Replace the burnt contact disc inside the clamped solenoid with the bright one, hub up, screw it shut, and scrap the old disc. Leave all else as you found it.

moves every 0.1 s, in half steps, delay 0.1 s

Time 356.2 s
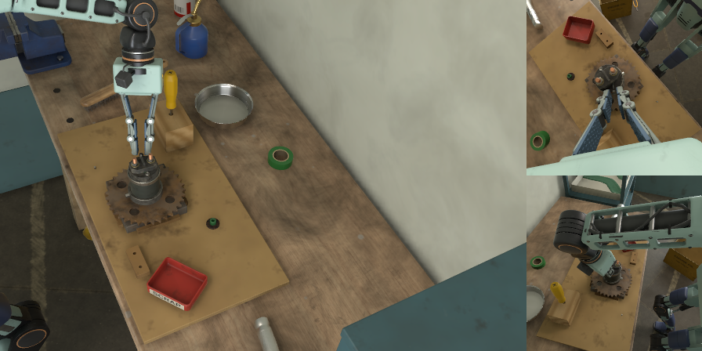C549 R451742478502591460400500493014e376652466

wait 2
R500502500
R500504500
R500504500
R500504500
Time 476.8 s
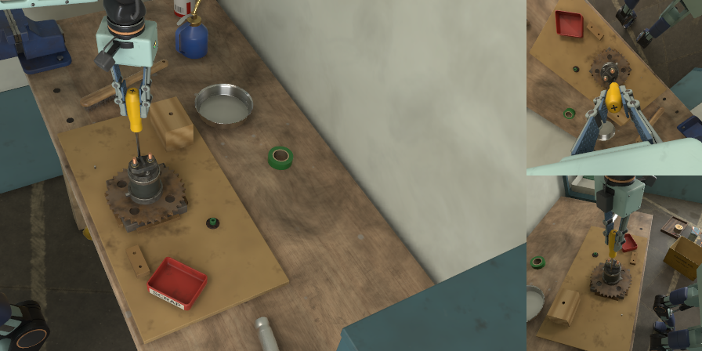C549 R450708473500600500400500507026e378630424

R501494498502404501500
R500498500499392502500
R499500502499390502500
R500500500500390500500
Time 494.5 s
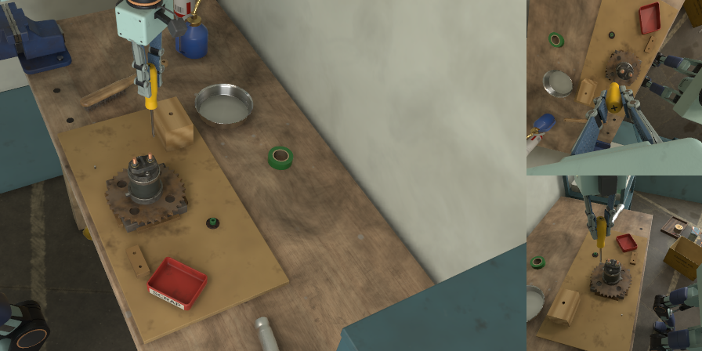C549 R458698482500600499454499411026e387633430

R511520597503540499500
R511522597503540499500
R514528596501540498500
R511534592500538500500
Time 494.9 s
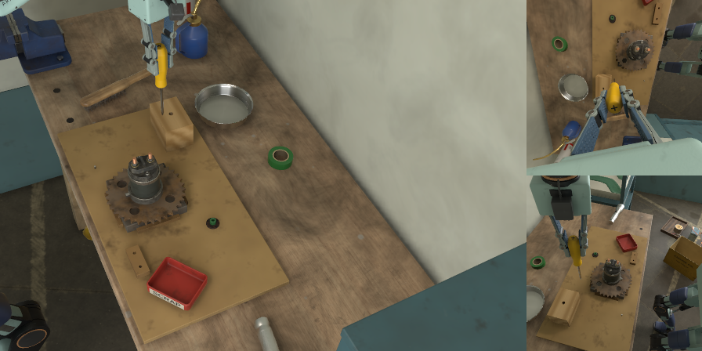C549 R460703503500600500430500429026e394642444

R509540581503536499500
R507542563503532499500
R504536538503524499500
R503530519502514501500
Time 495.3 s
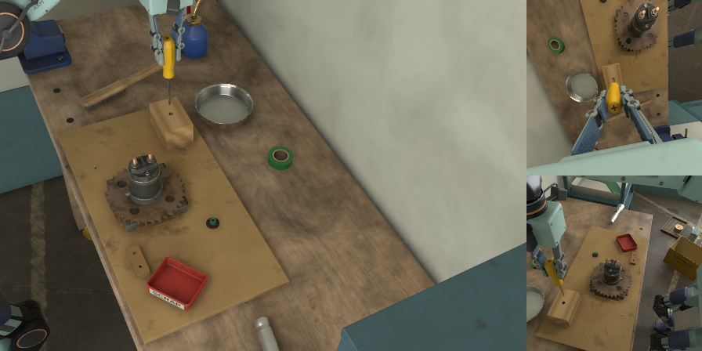C549 R462711519499600500414499449026e401655457

R500516504
R500504500501502498500
R500498500
hold
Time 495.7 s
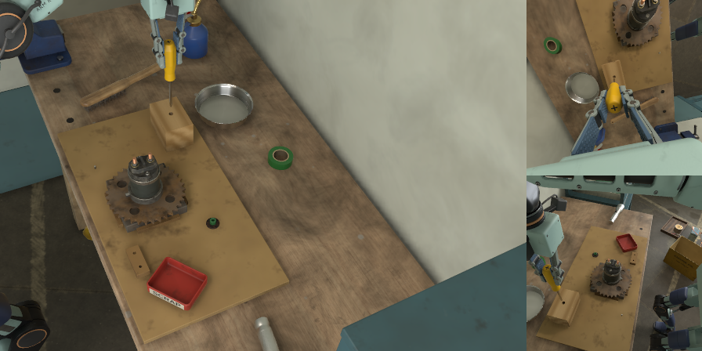C549 R462715521500600501412500453026e401656459

hold
hold
R499512497
R498526495
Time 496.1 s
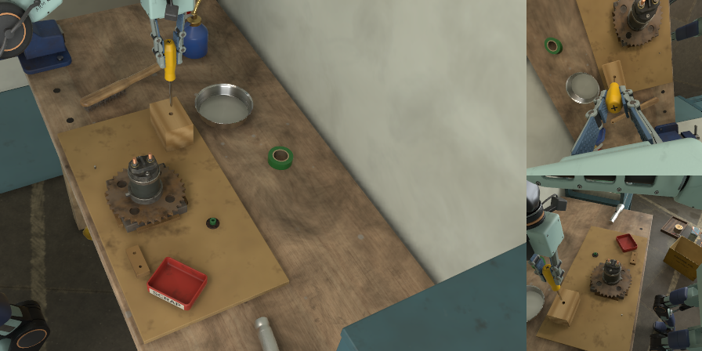C549 R462715521500600501412500453026e401656459

R500534496
R501536498
R500544500
R500552500
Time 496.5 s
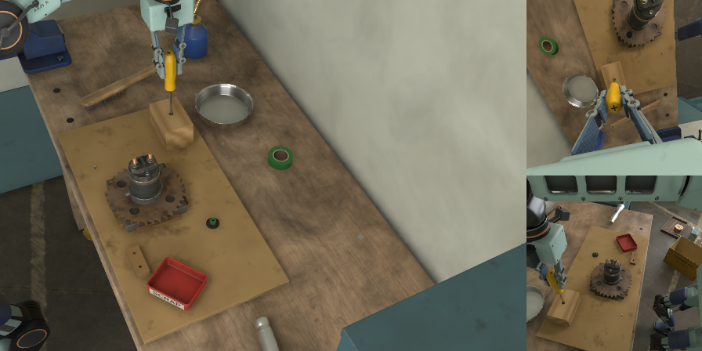C549 R462722520500600501412500453026e400655459

R500556500500500500500
R500552500
R500538500
R500522500
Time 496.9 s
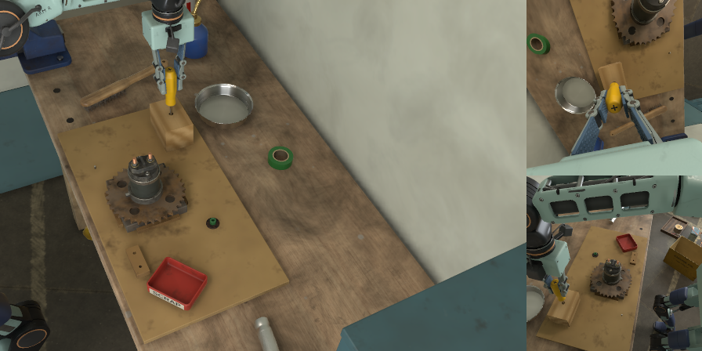C549 R462734520499600501412500453026e399656459

R498510499
hold
hold
hold
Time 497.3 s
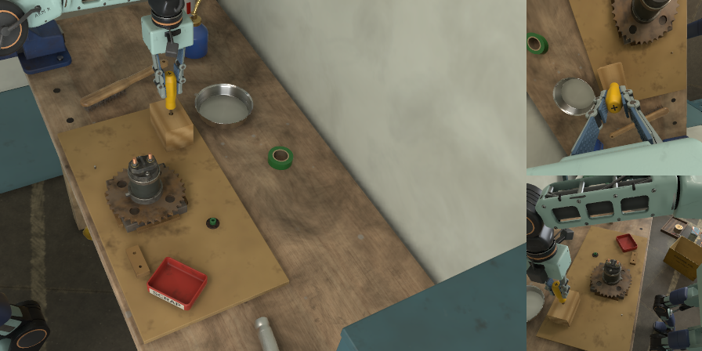C549 R462736520500600501412500453026e399656460

R500502500499500502530
hold
hold
hold
hold
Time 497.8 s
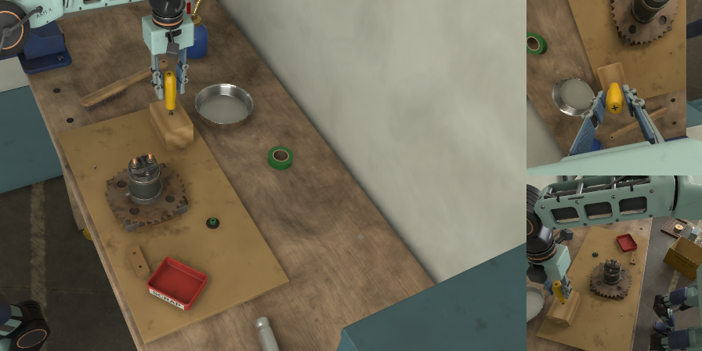C549 R462736520499600500412499453045e399656460

hold
hold
hold
R500478500
R500454500
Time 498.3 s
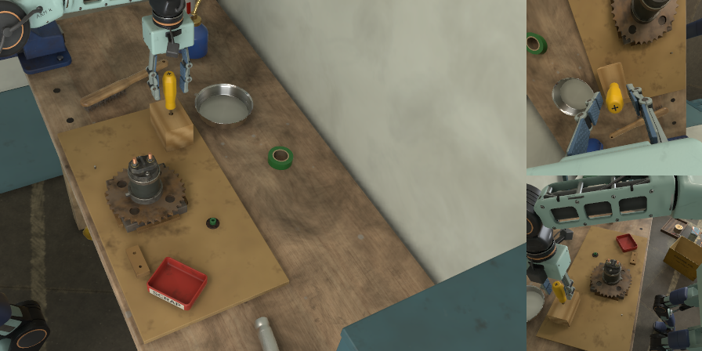C549 R462736520499600500412499453056e399656460

R500432500
R501426498
R503442493
R509466482
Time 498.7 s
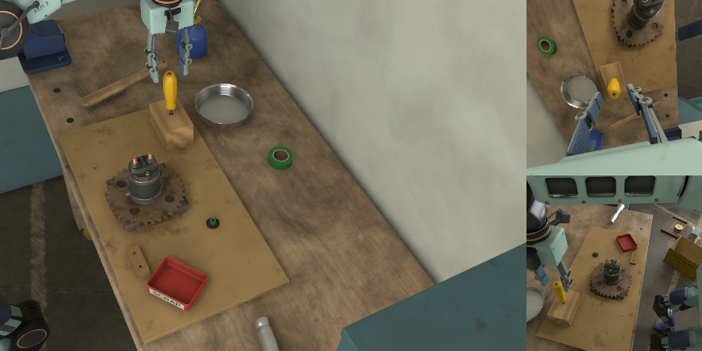C549 R462721520500600501412500453056e400655459

R521494459
R529516432
R536532415
R540540410
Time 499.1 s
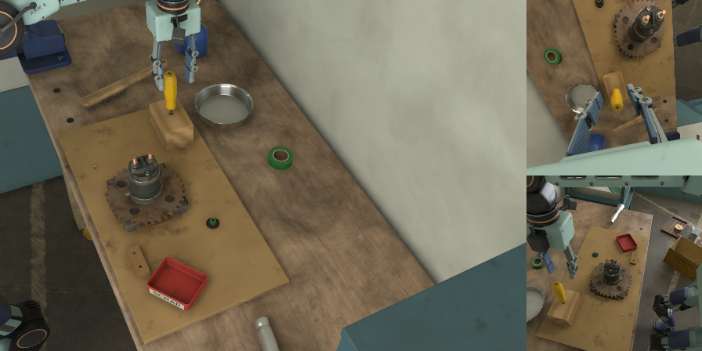C549 R467721509499600500412500453056e400651454

R540546410
R539548408
R538548410e509492478
R539550412
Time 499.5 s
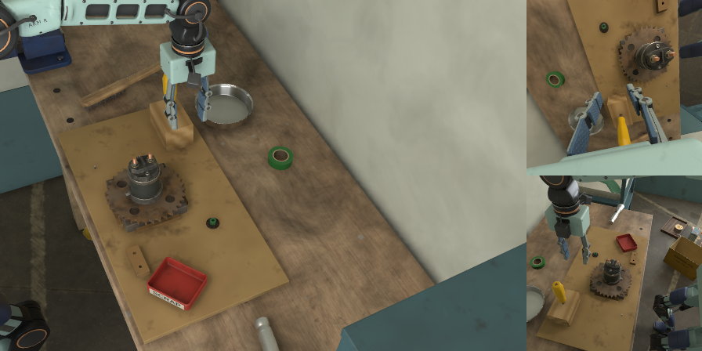C549 R476732489499600501412500453056e401647446

R539554412
R540554410
R537556412
R536558415
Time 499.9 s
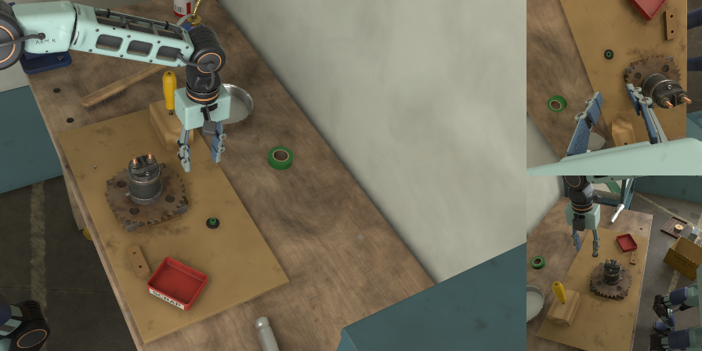C549 R484743470499600500412500453056e406647442

R533560427
R527560438
R518550460
R508538480
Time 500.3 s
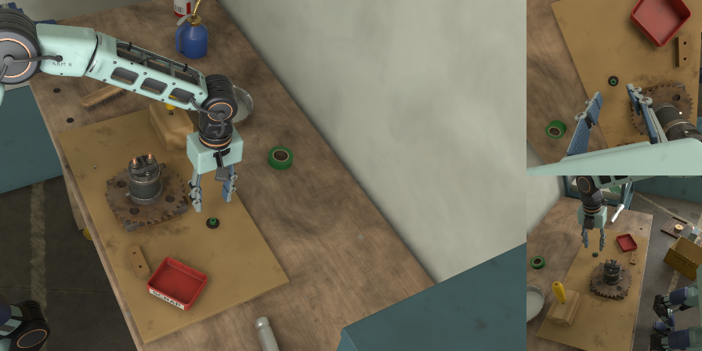C549 R491756454499600500412499453056e413650438

R502520494
R501506498
hold
hold
R497520501500500500474
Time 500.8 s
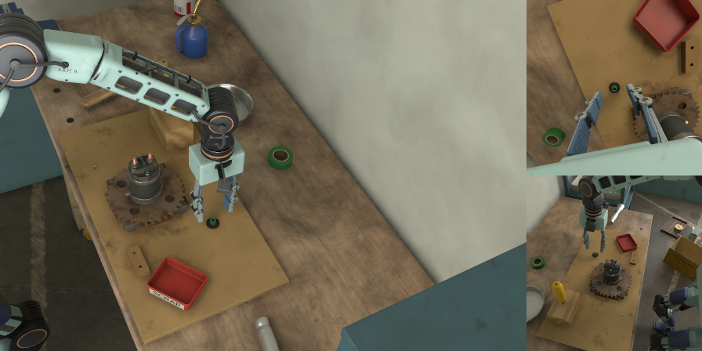C549 R492760453500600500412500453056e415651438

R497538501
R500544500
R502534501
R500518500
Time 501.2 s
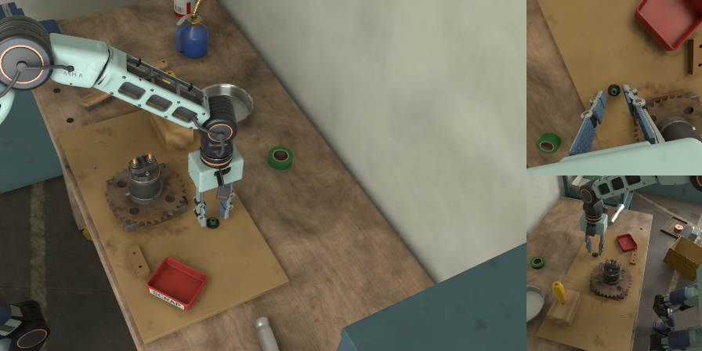C549 R491766453499600500412500453033e417653439

R500506500
hold
hold
R500500500500500500470
hold
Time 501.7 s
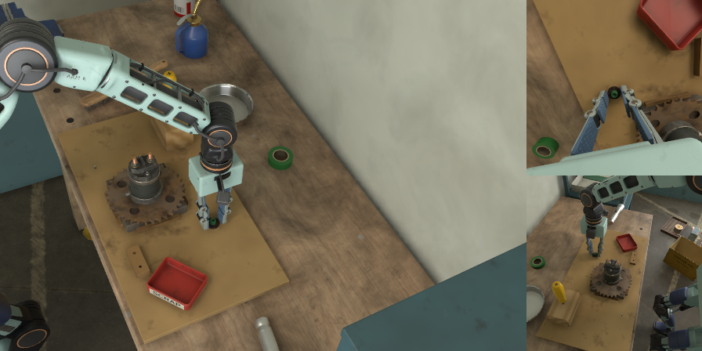C549 R492769453500600500412500453030e418654439

hold
hold
hold
hold
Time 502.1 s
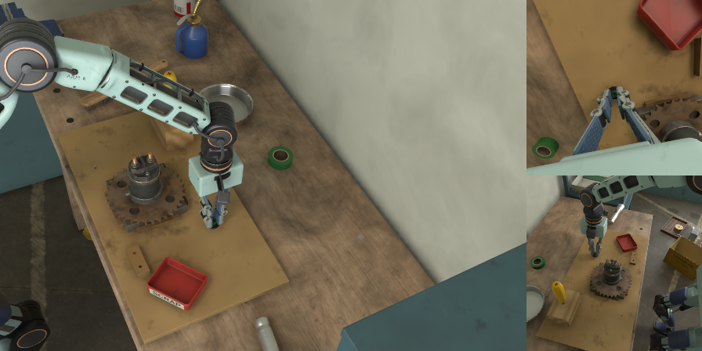C549 R491769453499600500412500453012e418654439

hold
hold
R500480500
R498460495
R489450474
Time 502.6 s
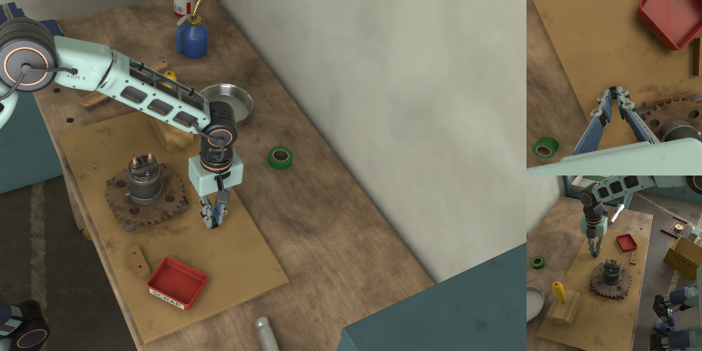C549 R492767453499600500412500453012e417654439

R479454449
R472466424
R466482411
R463492404
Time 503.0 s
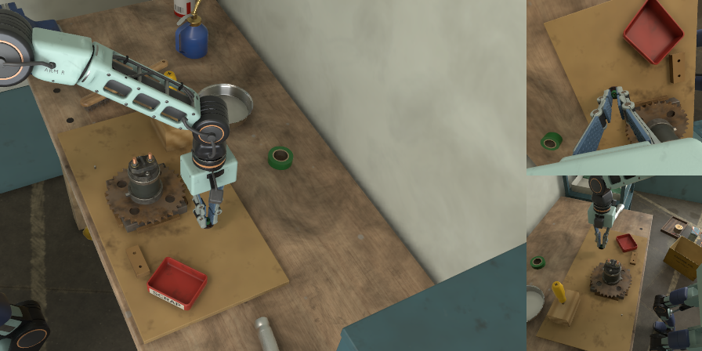C549 R488758443500600500412500453012e411646433

R463496404
R466500411
R470500419
R477500439
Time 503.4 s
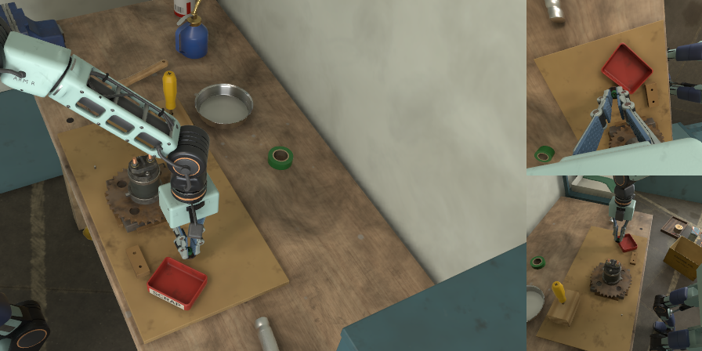C549 R480757423500600501412500453012e406640424

R484500464
R494500483
hold
hold
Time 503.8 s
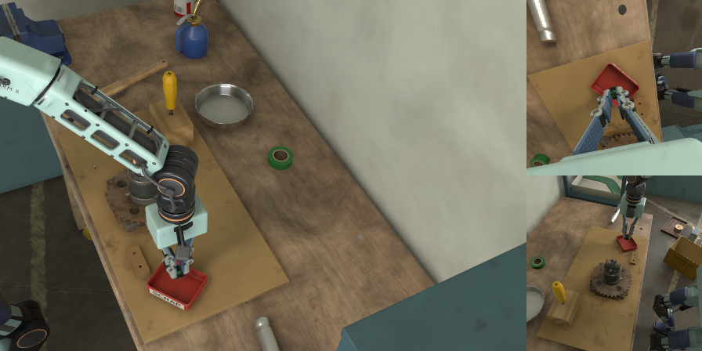C549 R476757413500600500412500453012e404638420

hold
R500516500
R501534498
R501542498
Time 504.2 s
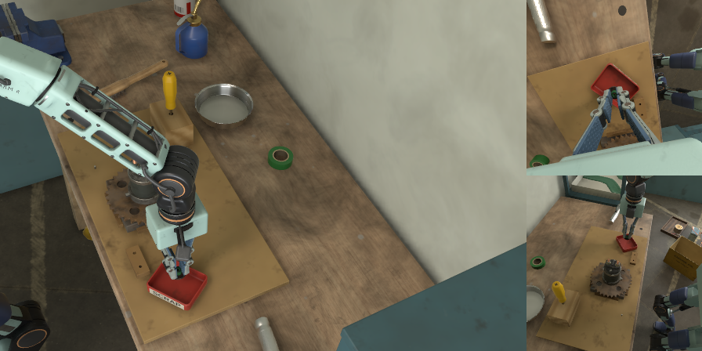C549 R476758413500600500412500453012e405639420

R501540498
R500530500
R500520500
hold
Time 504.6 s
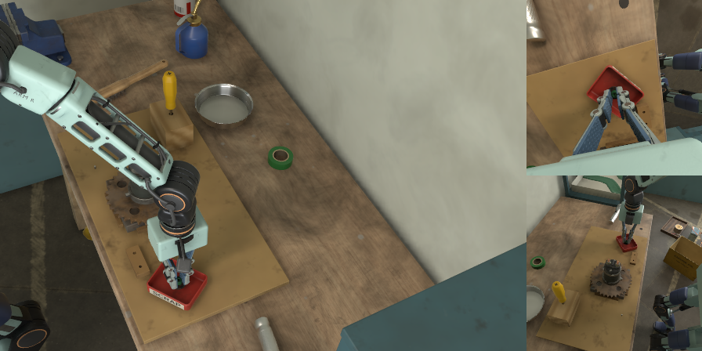C549 R477767413499600500412500453012e410641421

R500502500
hold
hold
R500500500500500500514
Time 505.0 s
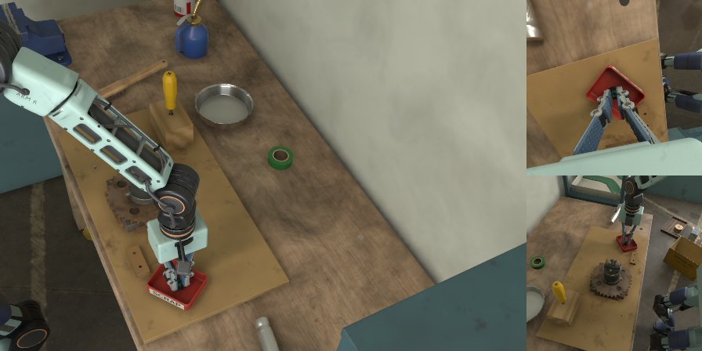C549 R476768413500600500412500453012e410642421

hold
hold
hold
hold
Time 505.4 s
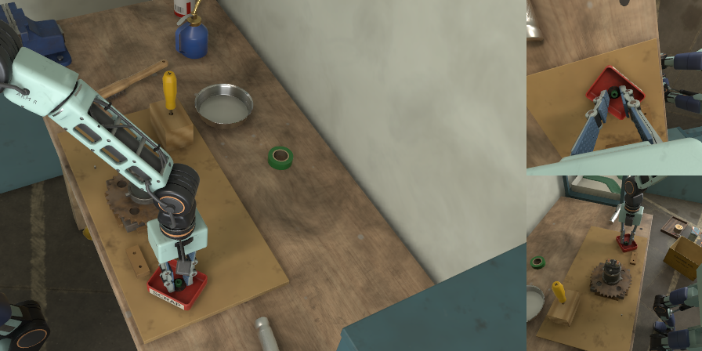C549 R476768413500600500412500453026e410642421

hold
R500486500
R500472500
R500460500
R500456500
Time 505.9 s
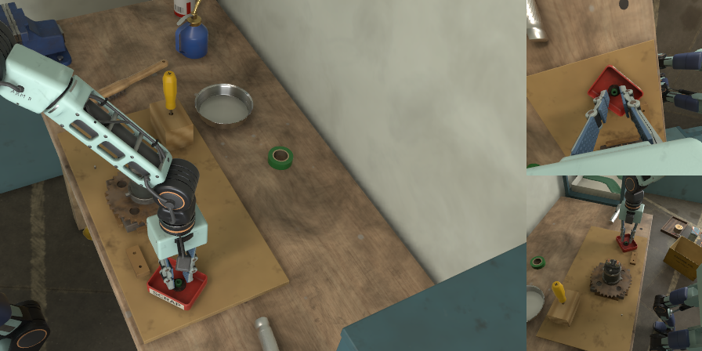C549 R476764413500600500412500453026e409641421

R500462500
R500474500
R500488500
hold
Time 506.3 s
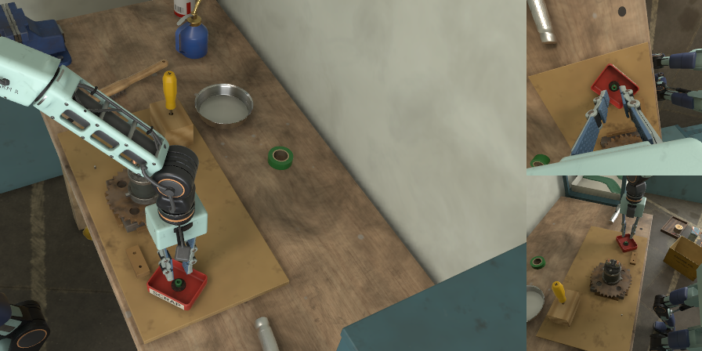C549 R476756413500600500412500453026e404638420

hold
R500482500500500500540
R498460499500500500540
R487438499500500500540
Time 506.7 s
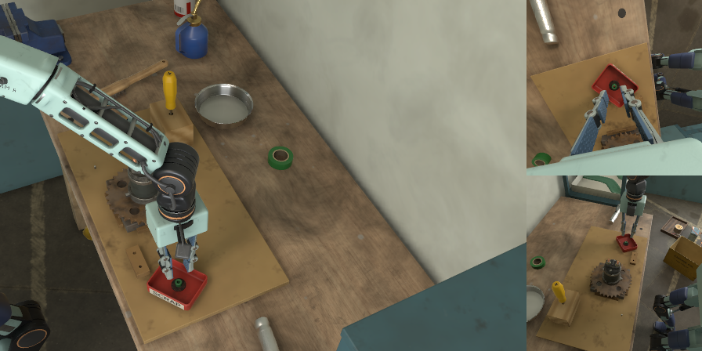C549 R476754413500600500412500453034e404638420

R477424499500500500540
R462416498500500500540
R452416496500500500533
R444418495
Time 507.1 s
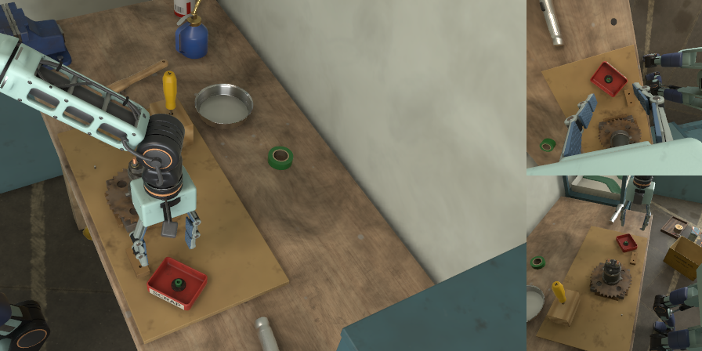C549 R470737412500600500412500453088e392632415

R441422496
R447430498
R453438499
R465456497
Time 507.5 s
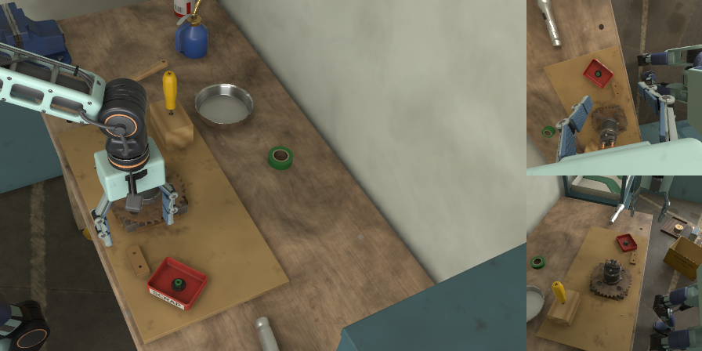C549 R458721412501600500412501453100e375627407

R477472497
R489488500
R497496501
hold
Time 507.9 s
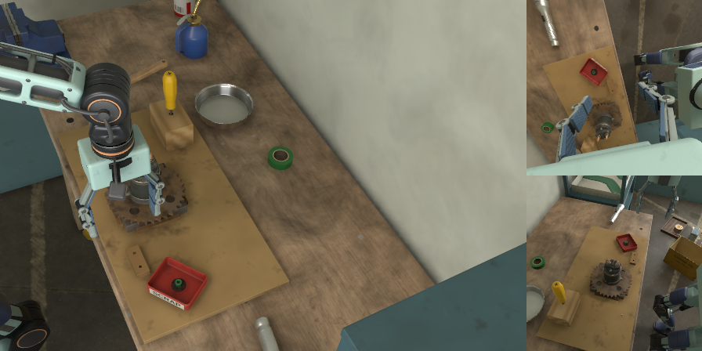C549 R454715411500600500412500453100e369627402

hold
hold
hold
hold
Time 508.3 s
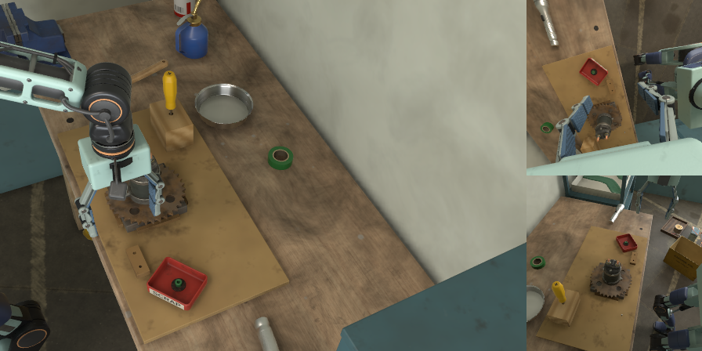C549 R454715411500600500412500453100e369627403

hold
hold
hold
hold
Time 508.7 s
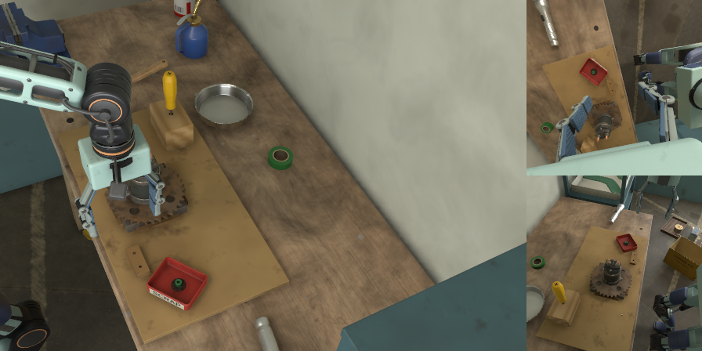C549 R454715411500600500412500453100e369627403

done
